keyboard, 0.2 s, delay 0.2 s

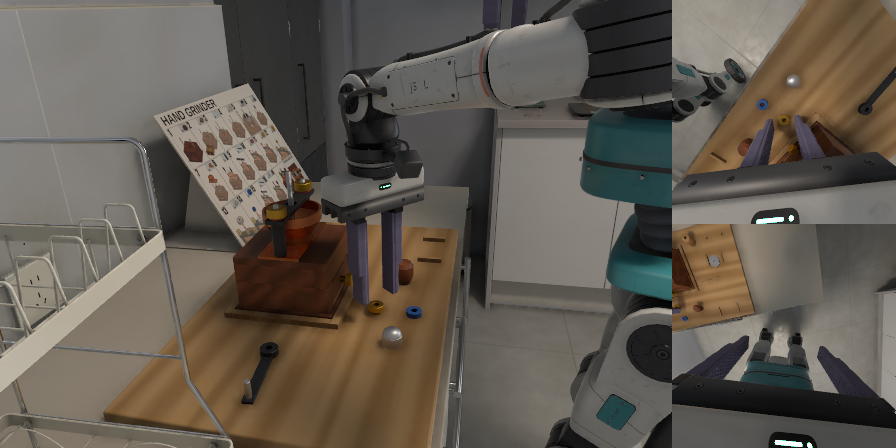R 302 68 1003, 0 100 0, 58 0 81, 128. L 36 354 627, 0 100 0, -84 0 -54, 38. Base. Camera 415, -2 38 93, 100 5 0

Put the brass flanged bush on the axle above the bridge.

L> f6
